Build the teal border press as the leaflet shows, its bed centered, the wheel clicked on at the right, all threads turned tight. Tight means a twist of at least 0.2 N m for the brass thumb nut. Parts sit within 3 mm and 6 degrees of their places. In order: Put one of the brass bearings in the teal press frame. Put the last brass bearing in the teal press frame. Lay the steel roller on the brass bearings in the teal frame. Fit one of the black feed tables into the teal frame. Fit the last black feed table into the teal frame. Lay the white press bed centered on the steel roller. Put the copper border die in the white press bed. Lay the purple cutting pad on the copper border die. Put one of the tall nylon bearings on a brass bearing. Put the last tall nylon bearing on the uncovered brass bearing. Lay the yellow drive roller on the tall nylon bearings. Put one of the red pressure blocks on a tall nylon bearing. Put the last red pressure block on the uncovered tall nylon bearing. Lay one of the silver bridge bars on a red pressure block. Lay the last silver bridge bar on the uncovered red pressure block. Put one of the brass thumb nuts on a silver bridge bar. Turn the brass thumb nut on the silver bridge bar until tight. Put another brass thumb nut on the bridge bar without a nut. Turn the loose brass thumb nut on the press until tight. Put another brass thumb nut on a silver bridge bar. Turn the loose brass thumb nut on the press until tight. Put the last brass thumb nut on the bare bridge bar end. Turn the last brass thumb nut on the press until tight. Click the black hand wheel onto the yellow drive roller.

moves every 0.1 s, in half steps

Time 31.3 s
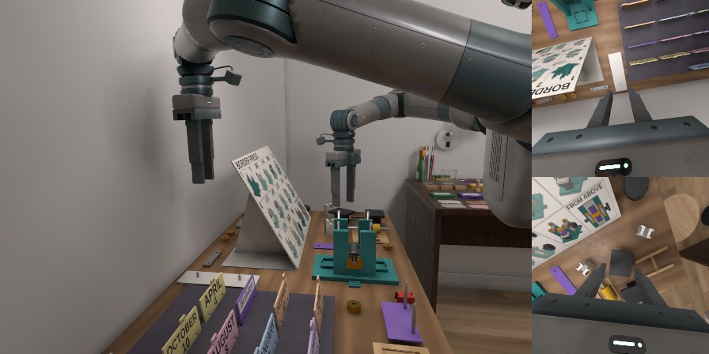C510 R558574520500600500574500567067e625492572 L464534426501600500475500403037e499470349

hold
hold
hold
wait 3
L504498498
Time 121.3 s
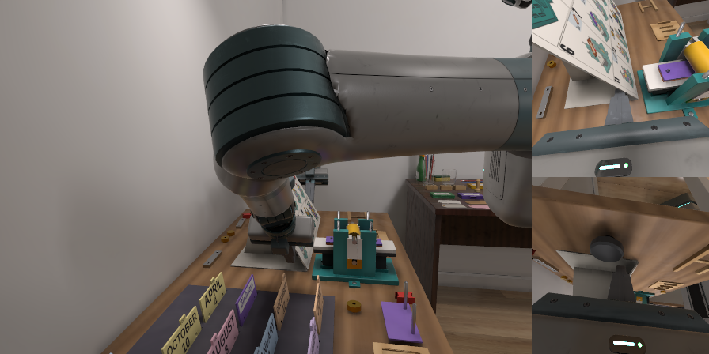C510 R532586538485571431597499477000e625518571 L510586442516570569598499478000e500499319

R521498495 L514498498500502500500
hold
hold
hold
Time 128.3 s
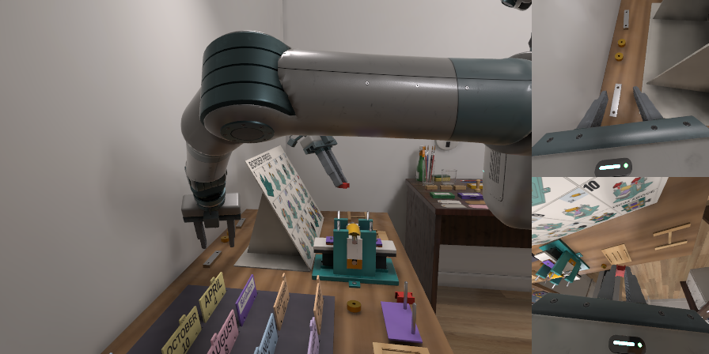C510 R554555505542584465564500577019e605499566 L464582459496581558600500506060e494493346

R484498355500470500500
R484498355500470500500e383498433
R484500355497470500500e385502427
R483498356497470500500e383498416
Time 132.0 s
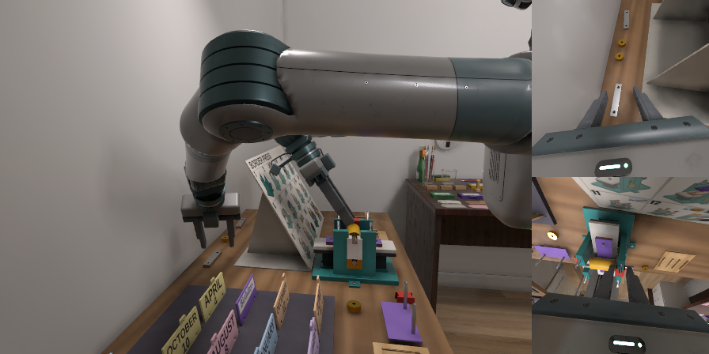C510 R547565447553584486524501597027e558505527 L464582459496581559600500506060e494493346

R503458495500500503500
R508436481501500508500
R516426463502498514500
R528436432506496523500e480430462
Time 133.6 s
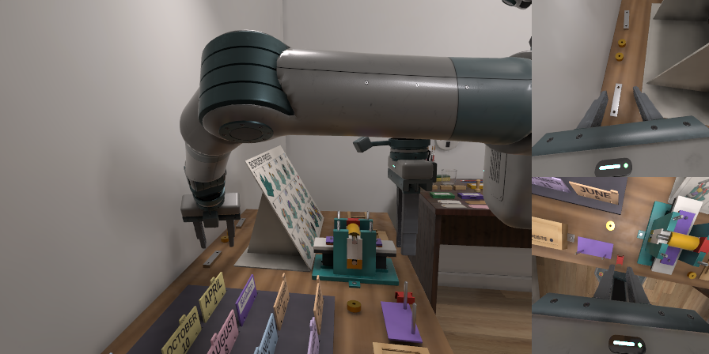C510 R562568402501600500515500599027e543483482 L463582459496581559600500506060e494493346

R504576498
R503570500
R503558500
R502536501
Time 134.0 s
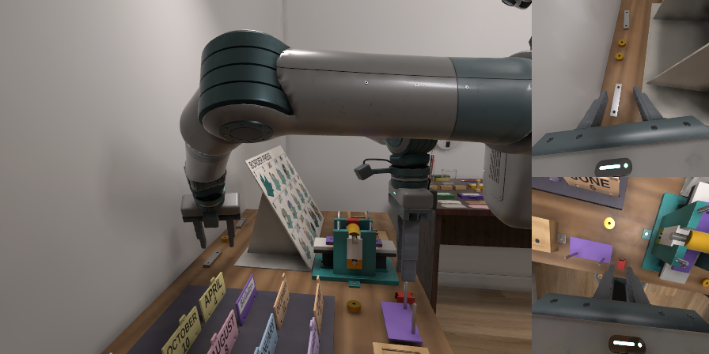C510 R562580402500600500515500599027e541491481 L464582459496581559600500506060e494493346

R502518501
hold
hold
hold
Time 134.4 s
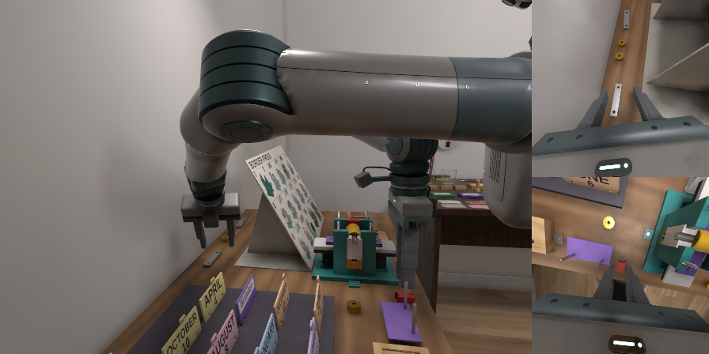C510 R562582402500600500515500599027e541493481 L464582459496581559600500506060e494493346

R503514502
R503530502
R503540502
R503540502
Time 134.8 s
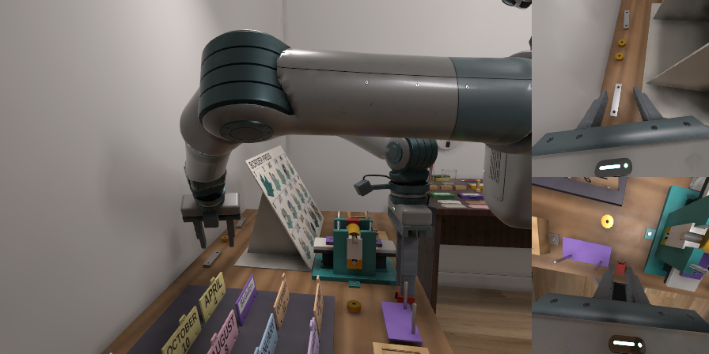C510 R562587402500600500515500599027e541495480 L464582458496581559600500506060e494493346

R503528502
hold
hold
hold
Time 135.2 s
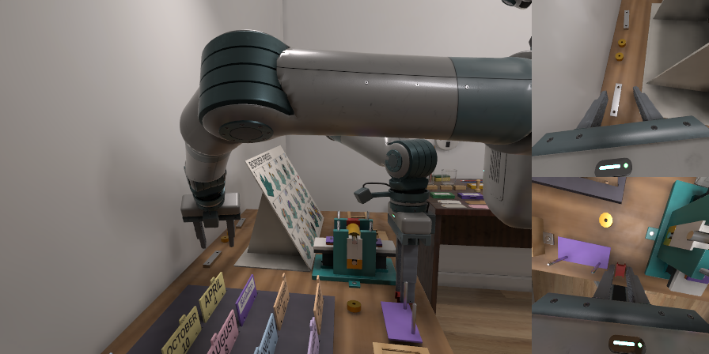C510 R562590402500600500515500599027e541498480 L464582459496581559600500506060e494493346

R503498500500500500472
hold
hold
hold
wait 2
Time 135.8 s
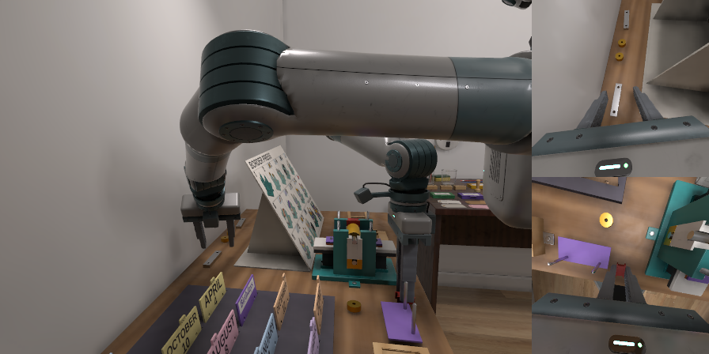C510 R562590402500600500515500599019e541498480 L464582459496581559600500506060e494493346

R503480502
R503458502
R499426504
R495402511502502501500
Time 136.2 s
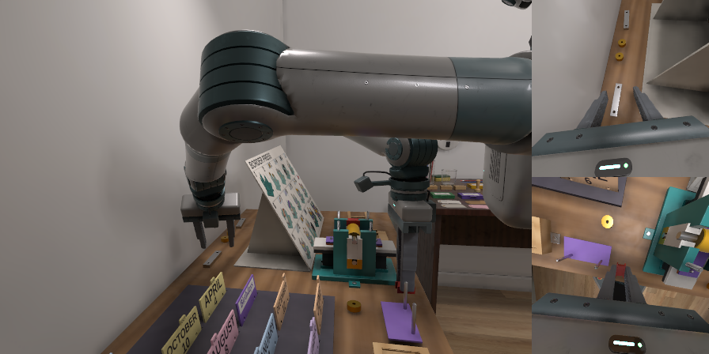C510 R562582402500600499515500599019e541494481 L464582459496581559600500506060e494493346

R485384521e515420538
R476378534500504500500e523416555
R463384552e530420575
R453392567500504500500e535436590
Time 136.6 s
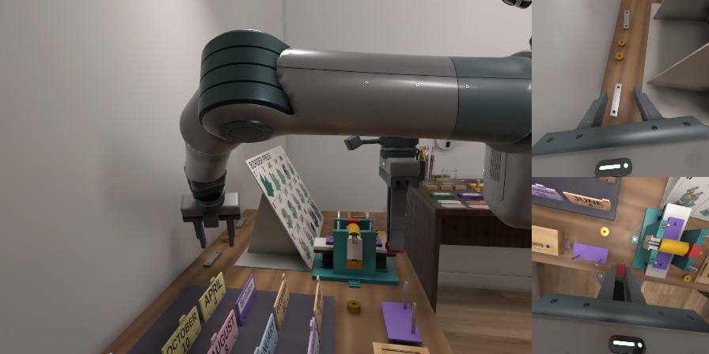C510 R557564408500600500517500599019e544481488 L464582458496581559600500506060e494493346

R446404577500504500500e538450595
R441418581500506500500
R444448576
R451478566502504501500
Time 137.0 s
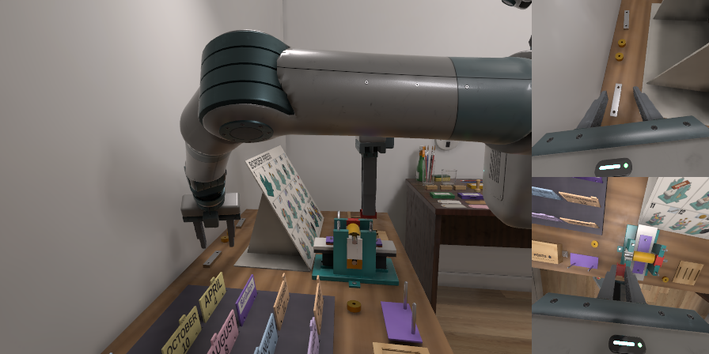C510 R549552419500600499519501598019e550474504 L464582459496581559600500506060e494493346

R466514549502504501500
R478540531
R490550518
R497546508
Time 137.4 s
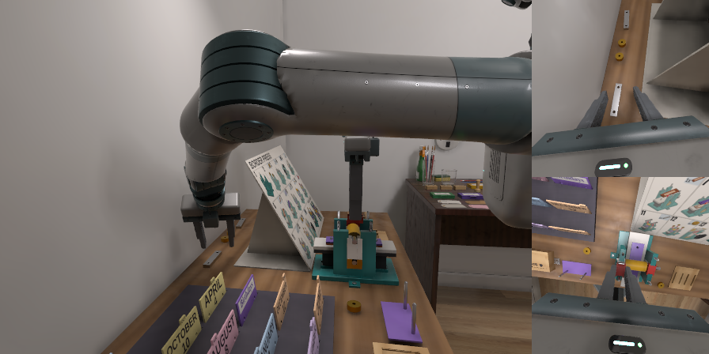C510 R544557426500600500521500598019e551478509 L464582459496581559600500506060e494493346

R500530503
hold
hold
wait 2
R503504502
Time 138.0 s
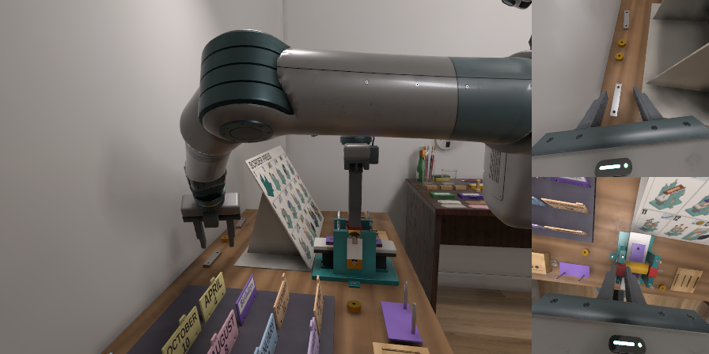C510 R544560426500600500521500598019e551480509 L464582459496581559600500506060e494493346

R503510502
R503514502
R502516501
R502518501
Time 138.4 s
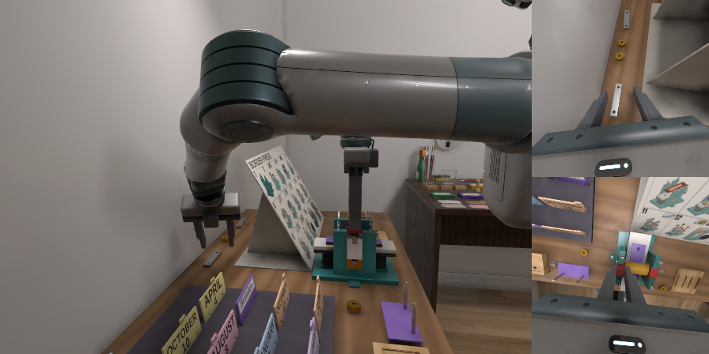C510 R544562426500600500521500598019e550482509 L464582459496581559600500506060e494493346

R503518500
R504514501
hold
hold
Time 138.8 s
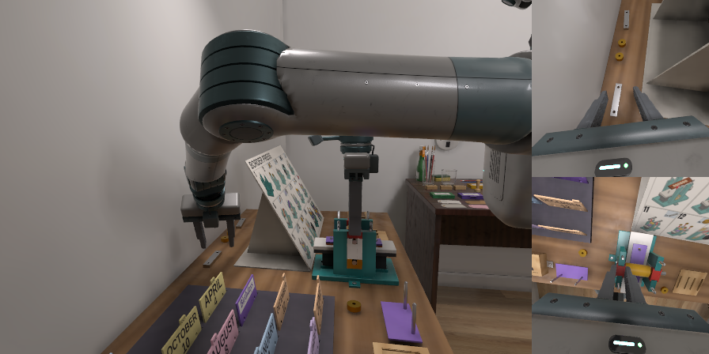C510 R544565426500600500521500598019e550484509 L464582459496581559600500506060e494493346

hold
R502498501
hold
R502498501501500498510
R502498501500500500509
hold
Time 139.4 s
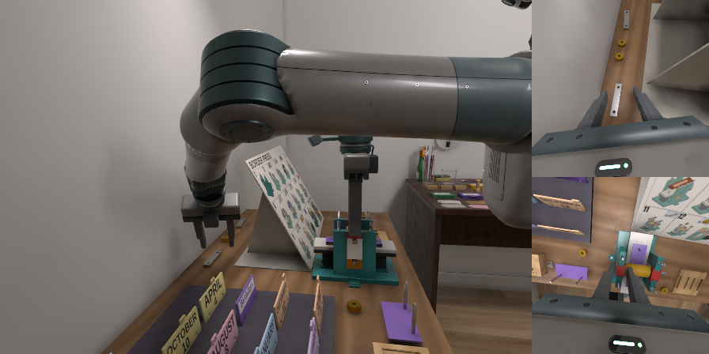C510 R544565426500600500521500598029e550484509 L464582459496581559600500506060e494493346

R503498502500500500500
R504488501 L503508502
R504468501e506474502 L502526504
R503442507500502500500e513460509 L502540504
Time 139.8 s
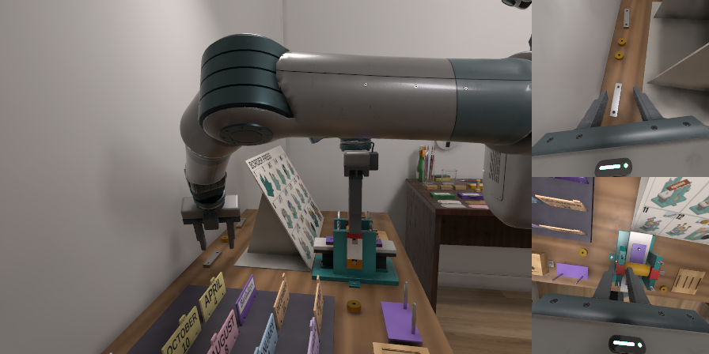C510 R544563426500600500521500598028e550483509 L463583459496581559600500506060e494494346

R502420518500508500500e523448523 L502548504
R501420544500518500500e534454549 L502538504
R501440579500532500500e548468578 L500524503
R501466610500544500500e563482602 L502510501500498500460
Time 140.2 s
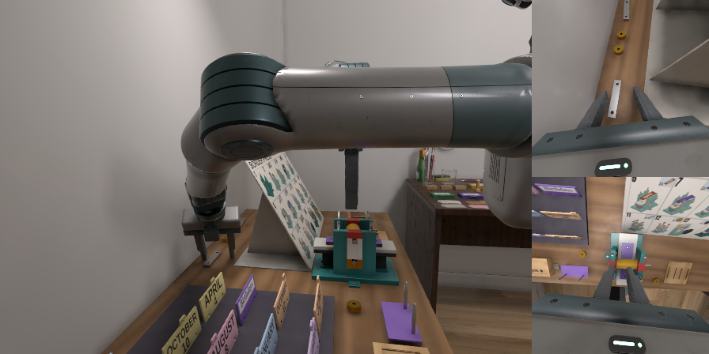C510 R543551434500600500532500595028e555475515 L463590459496581559600500506058e494498348

R502486633500552500500e576496619 L503502500500498500460
R501498642500556500500e584504620 L504498501500500500460
R501502645500558500500 L503496500500500500480
R501504645500558500500
